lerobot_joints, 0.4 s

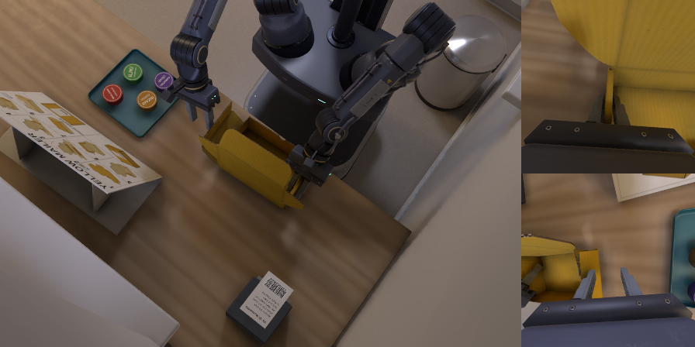R joints -26 19 -20 89 2 58 8, 518 -150 93, 26 29 -92, -4 -95 -31, 46. L joints -42 22 -31 113 -52 18 51, 538 148 27, 66 -1 -76, -4 -100 -3, 17. Torso joints 288. Base. Camera 1006 247 1513, -30 -13 -95, -53 85 5
{"right_j1.pos": -25.5, "right_j2.pos": 19.3, "right_j3.pos": -20.2, "right_j4.pos": 88.7, "right_j5.pos": 2.3, "right_j6.pos": 58.1, "right_j7.pos": 8.0, "right_grip.pos": 41, "left_j1.pos": -41.5, "left_j2.pos": 22.0, "left_j3.pos": -31.1, "left_j4.pos": 112.5, "left_j5.pos": -51.8, "left_j6.pos": 17.8, "left_j7.pos": 51.1, "left_grip.pos": 15, "t1.pos": 288.3, "forward.pos": 0.0, "left.pos": 0.0, "turn_left.pos": 0.0}

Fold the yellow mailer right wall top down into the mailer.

{"right_j1.pos": -30.0, "right_j2.pos": 21.3, "right_j3.pos": -19.1, "right_j4.pos": 87.6, "right_j5.pos": 0.8, "right_j6.pos": 57.4, "right_j7.pos": 14.2, "right_grip.pos": 42, "left_j1.pos": -44.0, "left_j2.pos": 23.7, "left_j3.pos": -34.9, "left_j4.pos": 113.2, "left_j5.pos": -55.4, "left_j6.pos": 14.7, "left_j7.pos": 55.5, "left_grip.pos": 15, "t1.pos": 287.5, "forward.pos": 0.0, "left.pos": 0.0, "turn_left.pos": 0.0}
